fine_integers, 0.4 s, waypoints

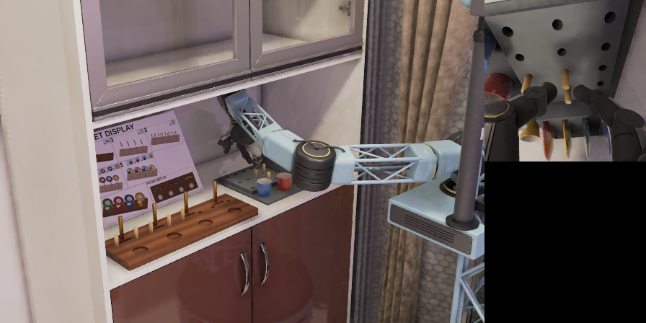R 730 297 87, 2 -35 -94, 99 -10 6, 20, tips 0 -23 176, 30 125 157, 0 21 178, -30 124 157. Camera -949 1700 970, 72 -58 -37, -63 -77 -1
73027,29693,8731,21219,18969,-3163,2026,0,-2278,17590,3034,12455,15693,0,2078,17767,-3034,12440,15732

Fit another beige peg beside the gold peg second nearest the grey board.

73208,28174,5775,21182,18957,-3119,2028,0,-2238,17582,3034,12504,15676,0,2089,17762,-3034,12465,15724
